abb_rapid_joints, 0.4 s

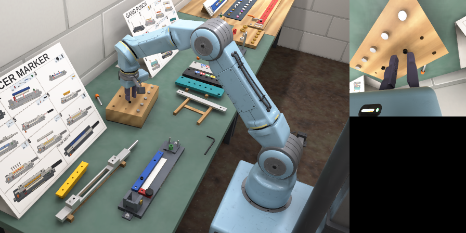R joints 4 38 -4 84 -16 68 -7, 633 -67 947, 0 0 -100, 35 94 0, 19. Torso joints 474. Base. Camera 85 862 1717, 28 -73 -62, -90 -42 9
MoveAbsJ [4.4,38.4,-3.7,83.9,-15.8,67.7,-7.2], vmax, fine, tool0;
g_MoveTo 19.3;
Set_torso [473.7];
Set_base [0.0,0.0,0.0];

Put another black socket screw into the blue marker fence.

MoveAbsJ [4.6,39.5,-3.6,84.9,-14.8,65.1,-6.5], vmax, fine, tool0;
Set_base [0.0,-0.1,0.0];
